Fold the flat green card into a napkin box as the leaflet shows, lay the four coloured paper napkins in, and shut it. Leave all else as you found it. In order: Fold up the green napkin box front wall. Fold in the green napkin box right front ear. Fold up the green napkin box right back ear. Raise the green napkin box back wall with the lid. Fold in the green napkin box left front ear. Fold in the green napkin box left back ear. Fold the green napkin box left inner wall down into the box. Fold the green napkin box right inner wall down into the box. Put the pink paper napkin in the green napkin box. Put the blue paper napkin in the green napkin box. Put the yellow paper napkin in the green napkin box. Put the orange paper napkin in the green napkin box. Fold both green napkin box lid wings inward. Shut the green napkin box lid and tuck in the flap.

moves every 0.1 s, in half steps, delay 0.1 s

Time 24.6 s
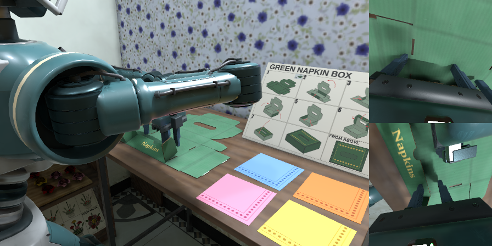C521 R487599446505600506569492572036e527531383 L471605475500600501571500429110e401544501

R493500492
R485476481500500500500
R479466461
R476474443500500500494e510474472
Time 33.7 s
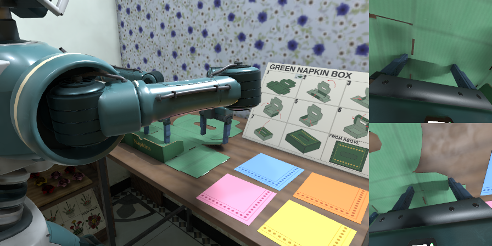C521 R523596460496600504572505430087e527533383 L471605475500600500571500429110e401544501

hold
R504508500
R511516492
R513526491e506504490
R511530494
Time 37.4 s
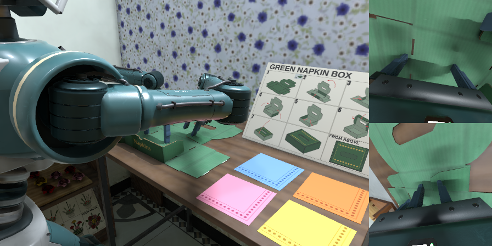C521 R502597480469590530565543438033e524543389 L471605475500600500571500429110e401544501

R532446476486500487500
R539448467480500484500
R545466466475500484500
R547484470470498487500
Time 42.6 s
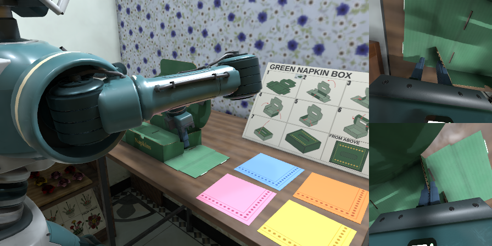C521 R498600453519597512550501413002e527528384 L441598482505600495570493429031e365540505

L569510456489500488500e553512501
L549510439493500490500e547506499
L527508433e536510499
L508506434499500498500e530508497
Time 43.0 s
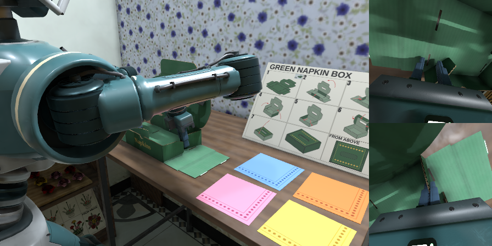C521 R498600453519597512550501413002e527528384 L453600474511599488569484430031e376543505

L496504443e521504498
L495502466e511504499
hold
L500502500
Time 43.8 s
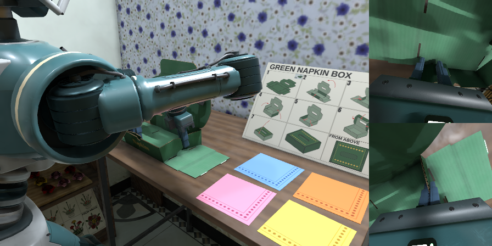C521 R498600453519597512550501413002e527528384 L454601466512599488569483430031e380544505

L480494577
L465490578
L461486576499500498500
L484476579496500497500
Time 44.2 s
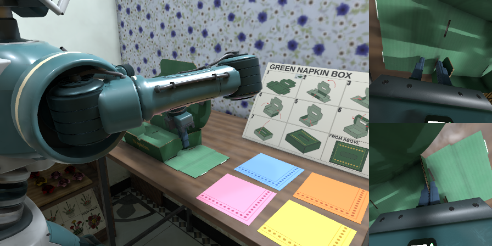C521 R498600453519597512550501413002e527528384 L449599482512598488569482430031e371542505

L512466585495500496500
L529460587495500496500
L533462587495500496500e527484504
L545472583e548484504
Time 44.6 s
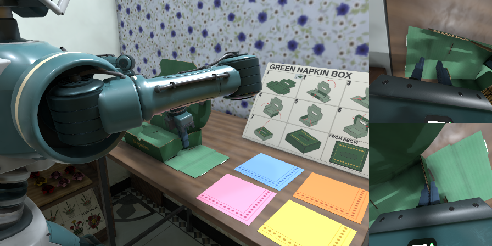C521 R498600453519597512550501413002e527528384 L451591500516597484569478431031e367540505

L555484572499500498500
L553510551
L540534533
L522552515502498499500
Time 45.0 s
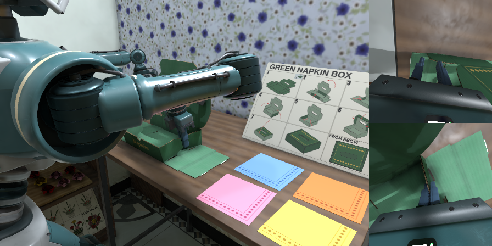C521 R498600453519597512550501413002e527528384 L460589512517597482568476431031e378539506

L507554505
L500534500
L500514500
hold
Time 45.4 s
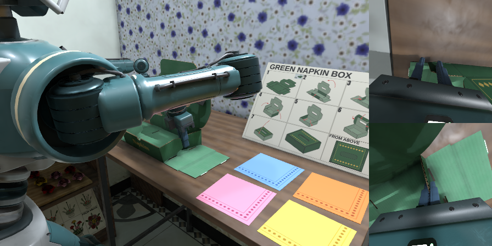C521 R498600453519597512550501413002e527528384 L463599514517597483569476431031e381543505

hold
L480504479
L463508456502500499500
L462506439506498494500e442496502
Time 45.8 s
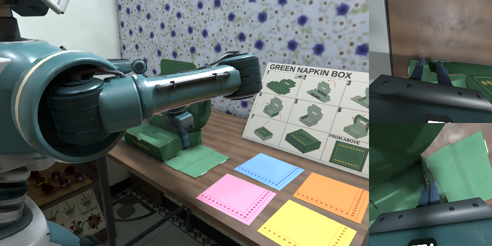C521 R498600453519597512550501413002e527528384 L460599511517597484569476431031e379543505

L475504429510496490500
L496502425515494485500
L516502425519494481500
L538502432522494477500
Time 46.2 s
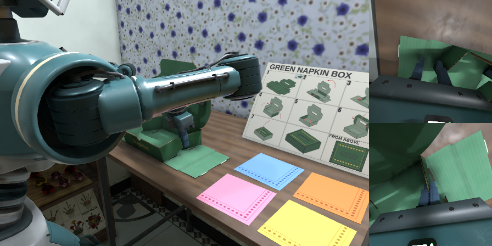C521 R498600452519597512550501413002e527528384 L457600496527596494569477431031e368543505

L554500441522494477500
L568500458516494480500
L574502478512494484500
L570500499509496491500e560504497
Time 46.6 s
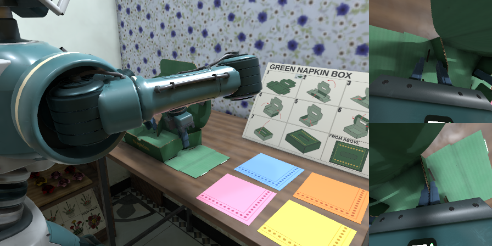C521 R498600452519597512550501413002e527528384 L469600486541591509569476431031e374546505

L559500509506498494500e548498497
L536500508
hold
L501500502
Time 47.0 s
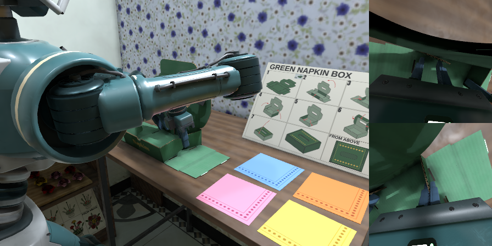C521 R498600452519597512550501413002e527528384 L479600486544589513569476431031e384546504

R499510498 L496500502
R499504498 L473500496496502502500
R499498498 L446502493490504507500
R500498500 L434500499485504515500
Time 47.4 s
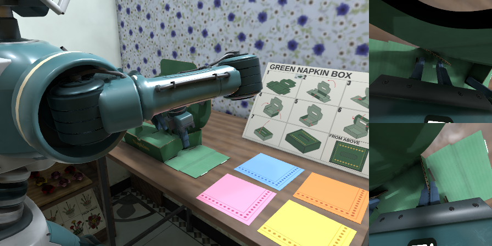C521 R498600452518598512550501413002e527528384 L475600486543590511568476431031e382546504

L433500511482506521500
L440500528482508526500
L447498540486508528540
L444492548492506532540
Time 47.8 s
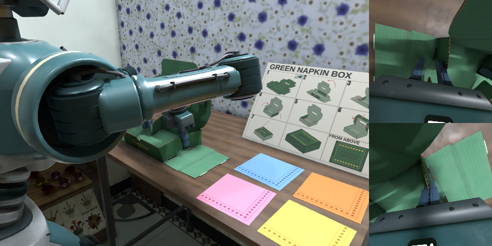C521 R498599452517598511550501413002e527528384 L461600489529596498569478431031e372544505

L438486549497504531540
L439486542499502528540
L447486533503500523534e489480501
R500512500 L469492519503500514500e494484501
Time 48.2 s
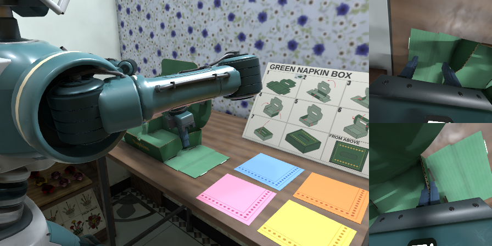C521 R498599452517598511550500413002e527528384 L449597499508600495570491429066e370541505

R500522500
R501522497 L498502501
R501522497
L501502502
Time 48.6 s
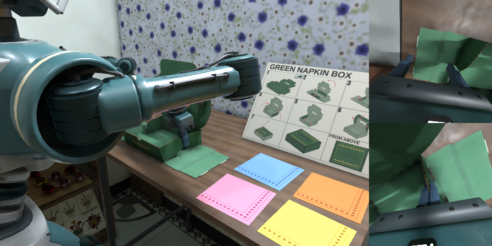C521 R498600453519597512550501413002e526528384 L446596500504600496571494429086e369538505

hold
hold
hold
L504502503
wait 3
L504524507500502500500
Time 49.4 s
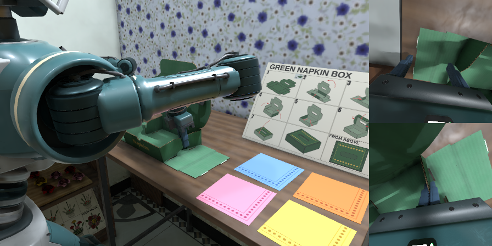C521 R498600453519597512550501413002e527528384 L446596500504600496571494429086e369539505

L506546511
L504550507498502501500
L502538504
L501520502
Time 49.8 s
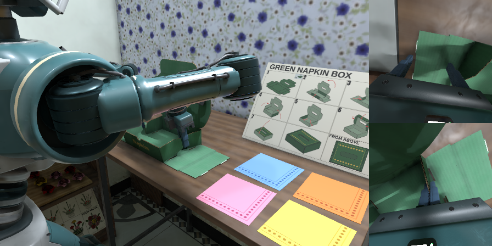C521 R498600453519597512550501413002e527528384 L447603502504600496570494429086e370542505

hold
L501510502
hold
L503510501
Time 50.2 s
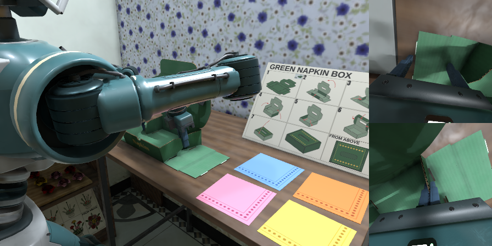C521 R498600453519597512550501413002e526528384 L447605502503600497570495428086e370542505

L507508496
L511508492
L512506489
L514506488
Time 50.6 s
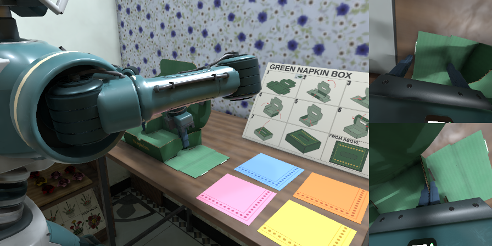C521 R498600453519597512549501413002e527528384 L447605501502600497570496429087e371542505

L511504492
hold
L508500493
L508496493
L508492493
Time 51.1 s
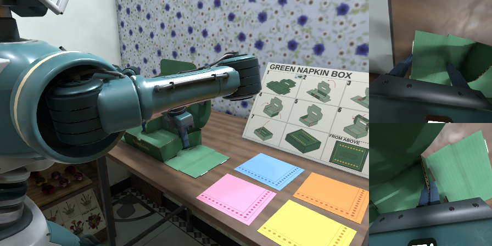C521 R498600453519597512549501413002e527528384 L448605500502600497570496429088e372542505

L508488493495500496500
L508486493494500494500
L508484493493502492500
L510480493493502492500
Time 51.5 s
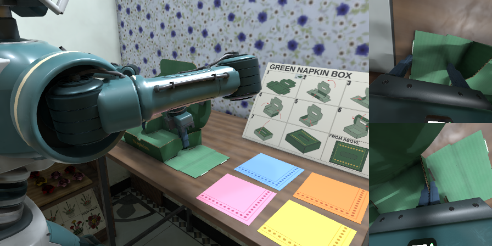C521 R498600453519597512549501413002e527528384 L448602500505600495570493429088e371542505

L511478492493500492500
L512476489492500493500
L514474488491502491500
L516476487491502491500
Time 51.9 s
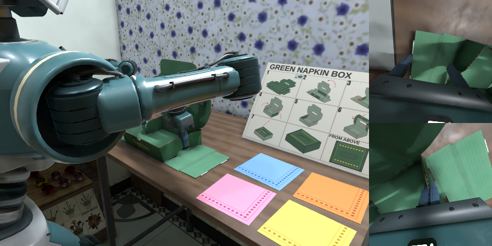C521 R498600453519597512549501413002e527528384 L449598500508599492570488429088e370541505

L518476483491502491500
L520478482492500493500e503492501
L521480480492500493500e503492501
L516490484e503496501
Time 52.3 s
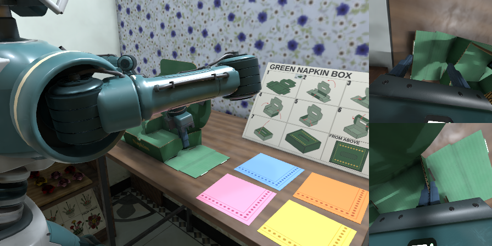C521 R498600453519597512549501413002e527528384 L451592497512598488569483430088e369539505

L510500490495502496500
L508504493
hold
L505506497
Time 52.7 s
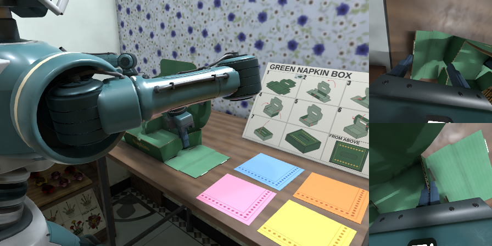C521 R498600453519597512549501413002e527528384 L452591497513598487569481430088e370538506

L493510508
L482518521500500500500
L478534526506500506500
L482550521510500510500
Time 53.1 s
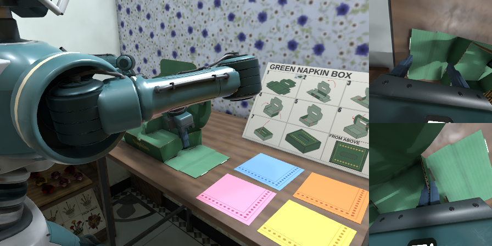C521 R498600453519597512549501413002e527528384 L449594499512598487569482429086e368539505

L491554512513500511500
L502548504513500511500
L509526495506500506500
L511504492497500499500
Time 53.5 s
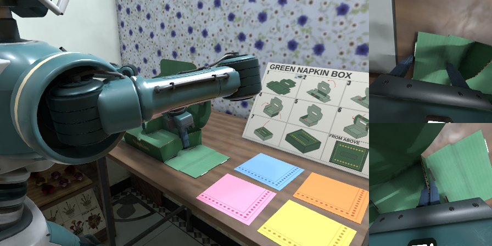C521 R498600453519597512549501413002e527528384 L447604501504600496569494428086e370542505

L510484493491500491500
L508474493486500487500
L510470493484500484500
L510472490484500484494
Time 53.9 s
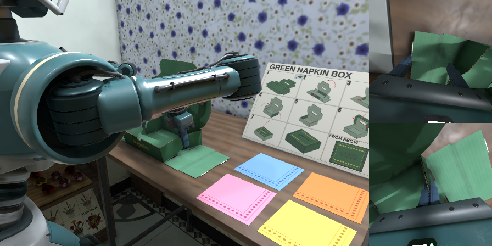C521 R498600453519597512549501413002e527528384 L449600499511599489569484429087e369542505

L512474489486500487500
L512480489489502492480
L514494488498502501500e513490502
L514504488509500509479
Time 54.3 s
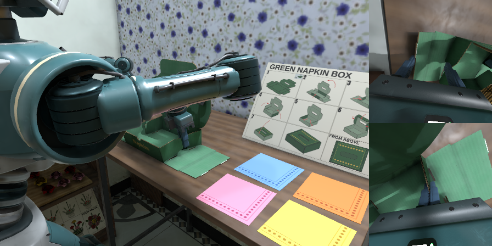C521 R498600453519597512549501413002e527528384 L450594498519596481567473431069e365542505

L510508490514500513500
L506510494513500516480
L504510498512500514500
L503508501514500513478
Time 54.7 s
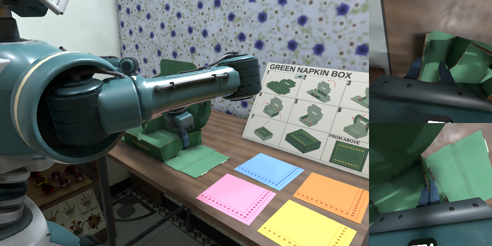C521 R498600453519597512549501413002e527528384 L452595496509599490569486429040e371539505

L499508503511500512500
L498506505510500510470
L495506507507500508500
L497508506506500506500
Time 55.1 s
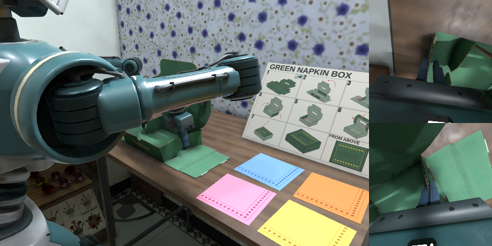C521 R498600453519597512549501413002e527528384 L451596497502600499570498428010e375538506

hold
L501508502
hold
hold
